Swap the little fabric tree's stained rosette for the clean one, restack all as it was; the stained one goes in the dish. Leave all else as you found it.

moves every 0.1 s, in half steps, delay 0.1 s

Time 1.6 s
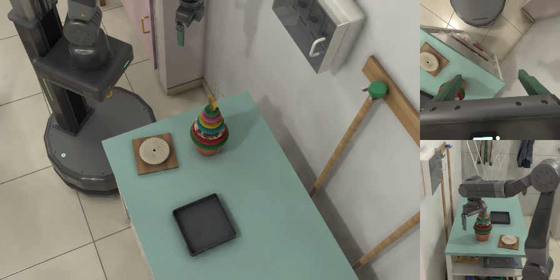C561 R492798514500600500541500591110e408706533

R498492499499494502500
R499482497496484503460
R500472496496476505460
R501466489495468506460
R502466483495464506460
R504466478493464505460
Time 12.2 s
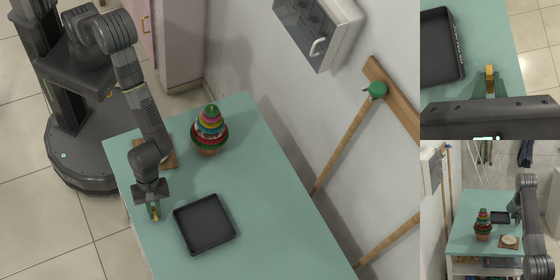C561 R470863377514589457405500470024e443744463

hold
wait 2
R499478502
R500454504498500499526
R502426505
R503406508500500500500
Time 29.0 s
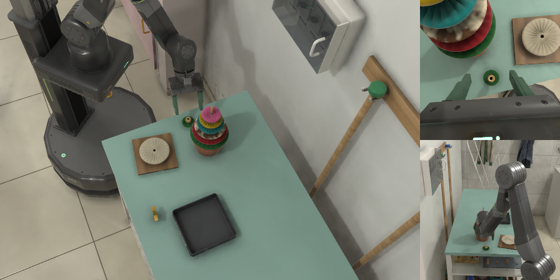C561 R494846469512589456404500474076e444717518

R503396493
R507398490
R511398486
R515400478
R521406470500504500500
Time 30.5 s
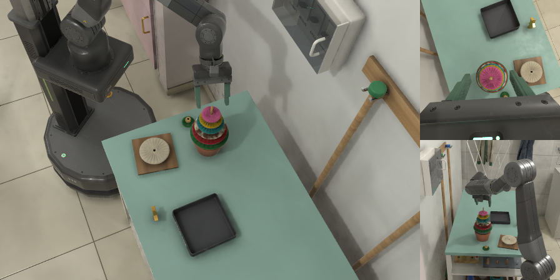C561 R512803446508589456402500482076e437714518

R497514501
R497530501
R497548501
R497558501
R499552502
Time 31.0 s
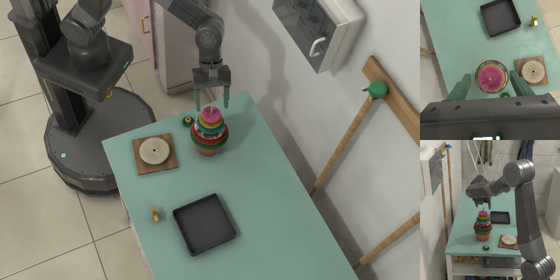C561 R512809446508589455402500482076e439715517

R499536502
R497518501
R497506501
hold
hold
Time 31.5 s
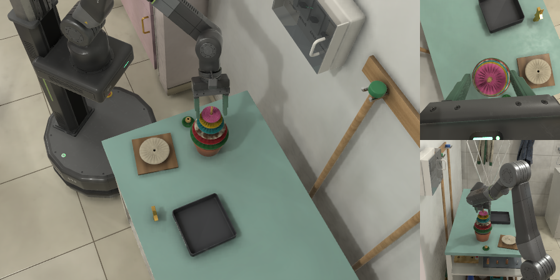C561 R512818446508589455402500482076e443716515

R497498501500500500472
R497498501
hold
hold
hold
hold
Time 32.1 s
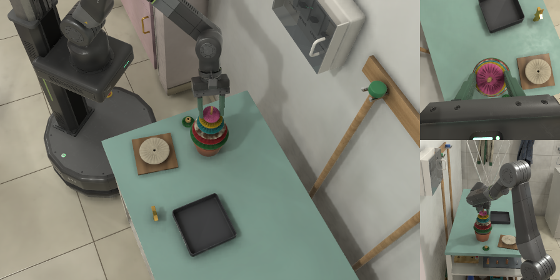C561 R512818446508589455402500482053e443716515

hold
hold
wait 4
R499486502
R499470502
R497450501
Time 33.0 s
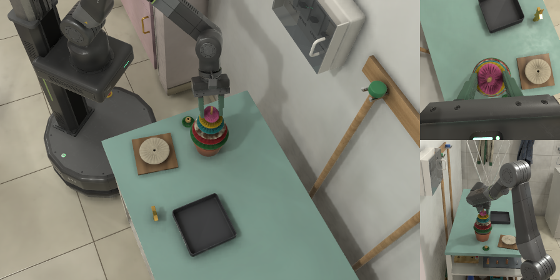C561 R512817446508589455402500482049e442716515

R497440501
R499446502
R499460502
R498480499
hold
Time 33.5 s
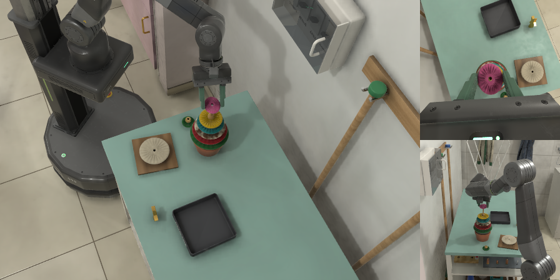C561 R512804446508589455402500482049e437714518

hold
R499498502
R499496506
R501494521
R503490539
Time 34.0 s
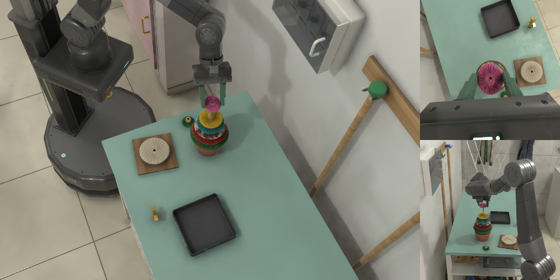C561 R512803446508589455402500482049e437714518

R508490566
R512498586
R513518584
R511540574
R509568555
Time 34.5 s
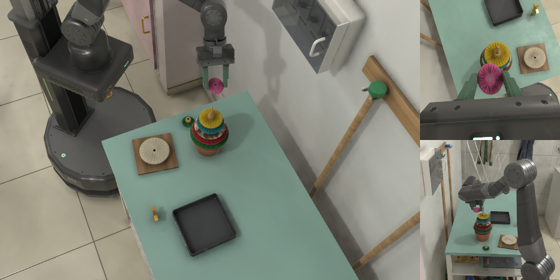C561 R515805465508589455402500482049e435712524

R505588540
R504598529
R502600523
R501604516
R499604511
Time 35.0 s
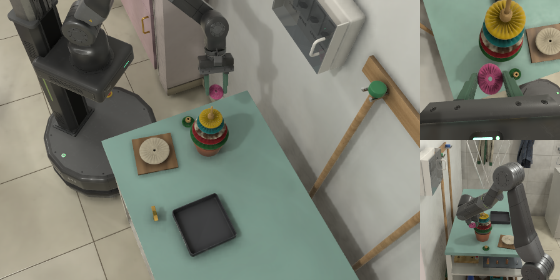C561 R516830475508589455402500482049e446716526

R498602508
R499602506
R498602504
R498596504
R498574504
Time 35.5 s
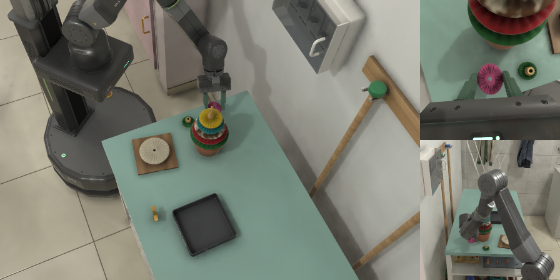C561 R516858476508589455402500482049e464728522

R497550501
R497526501
R498510499500500500527
R498500499
hold
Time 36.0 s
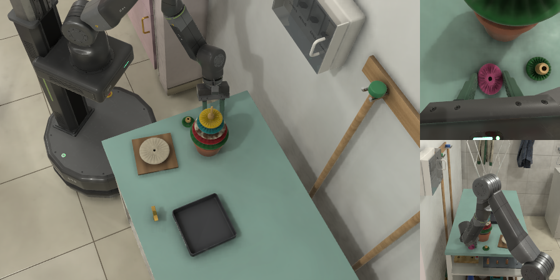C561 R516868476508589455402500482049e472736519

hold
hold
hold
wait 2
R497478501
R497454501
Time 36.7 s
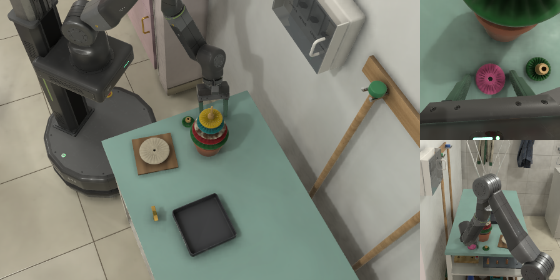C561 R516868476508589455402500482076e472735519

R498426499
R499406497500500500460
R497396496
R497394496
R497394492
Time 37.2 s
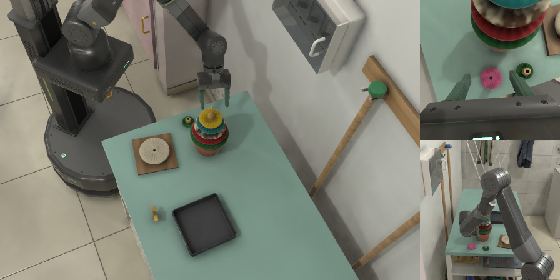C561 R516848476508589455402500482076e459724523

R498392490
R495394487
R495394482
R494396475
R492402465
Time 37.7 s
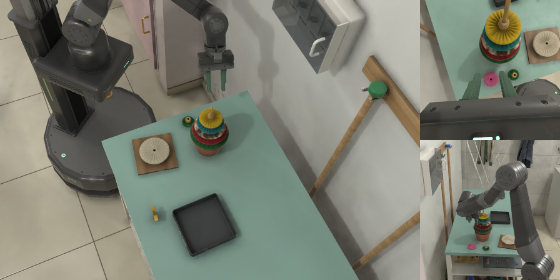C561 R516819473508589455402500482036e441714526

R489420450
R489442437
R485472421
R484494414
R487508427
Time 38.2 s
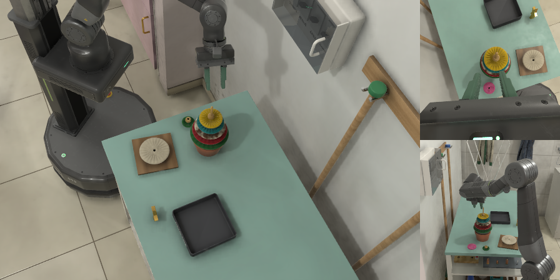C561 R514801458508589456402500482036e434712523

R490510448
R494508475
hold
hold
hold
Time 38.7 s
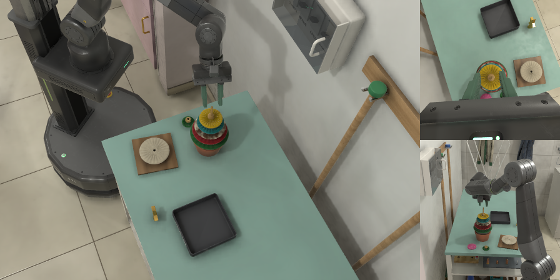C561 R512803446508589456402500482036e437714518

R499514502
R499534502
R499558502
R497570501
R497560501
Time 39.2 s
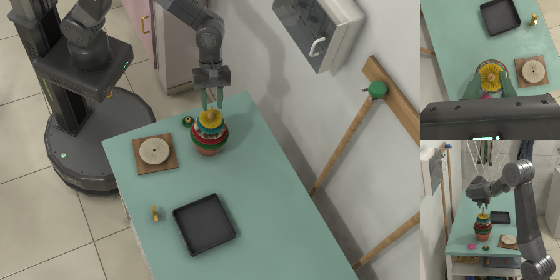C561 R512810446508589455402500482036e439715517

R497540501
R497522501
R497508501
R499502502
hold
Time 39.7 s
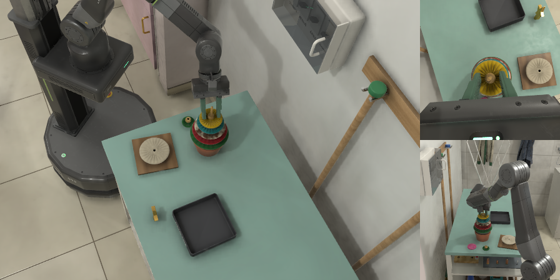C561 R512820446508589455402500482036e444717515

R499498502500500500481
R497498501
hold
hold
hold
hold
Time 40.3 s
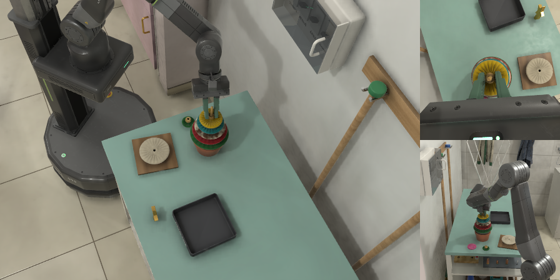C561 R512820446508589455402500482020e444717515

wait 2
R499482502
R499462502
R497438501
R497426501
R497434501
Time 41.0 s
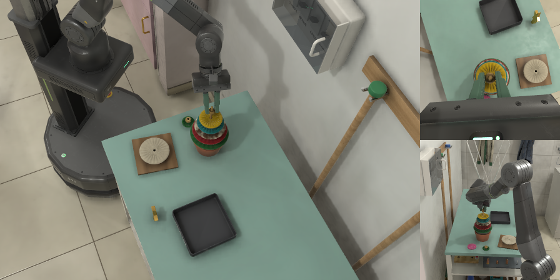C561 R512811446508589455402500482020e441715516

R499452502
R500476500
hold
R497498501
hold
hold
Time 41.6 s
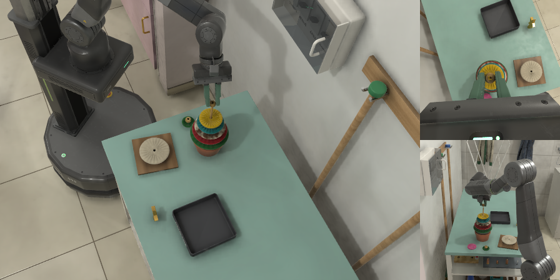C561 R512803446508589455402500482020e437714518

hold
R503498521
R506500547
R510504576
R513516593
R514540591
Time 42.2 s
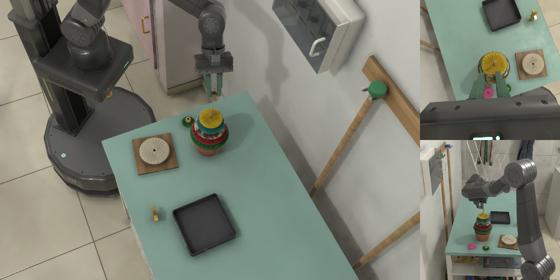C561 R514803458508589455402500482020e435713522

R511566579
R507588559
R506600543
R503606526
R501608516501498498500
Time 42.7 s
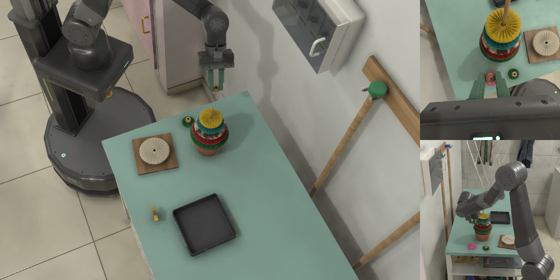C561 R516825475508589455402500483020e443715526

R500608509
R499608506
R499608502
R497602501
R497580501
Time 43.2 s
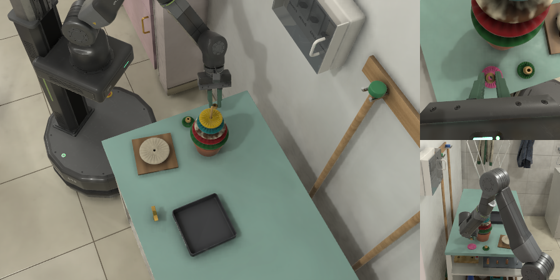C561 R517855477508589455402500482020e462726523

R497552501
R497526501
R498510499500500500516
hold
hold
